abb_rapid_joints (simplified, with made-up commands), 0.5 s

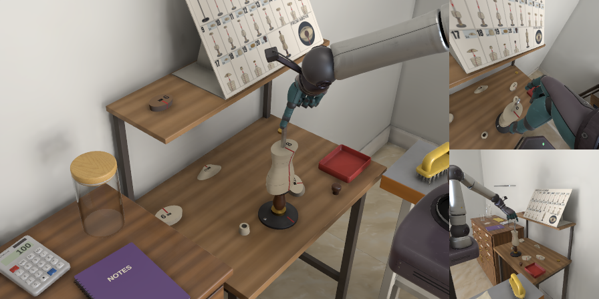R joints -35 5 -15 114 -47 52 120, 490 48 349, 29 12 -95, 40 -92 1, 61, tips 15 -5 125, 15 99 125, 6 44 73, -10 41 64, -21 38 58. Torso joints 664. Base. Camera -146 976 1070, 54 -59 -60, -74 -67 0
MoveAbsJ [-35.5,4.7,-15.0,114.2,-46.8,52.1,120.1], v10, fine, tool0;
g_MoveTo 61.1;
Set_thumb [15.0,-4.8,124.5];
Set_index [15.2,98.6,125.3];
Set_middle [6.5,43.8,73.5];
Set_ring [-10.3,41.0,63.8];
Set_little [-21.1,38.5,58.1];
Set_torso [664.3];
Set_base [0.0,0.0,0.0];

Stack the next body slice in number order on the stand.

MoveAbsJ [-35.6,8.6,-12.5,114.2,-47.3,35.5,106.9], v150, fine, tool0;
g_MoveTo 60.8;
Set_thumb [15.2,-5.3,124.6];
Set_index [15.3,98.9,125.3];
Set_middle [6.5,43.7,74.3];
Set_ring [-10.3,40.1,65.8];
Set_little [-21.4,39.4,60.0];
Set_base [-0.1,0.1,0.0];
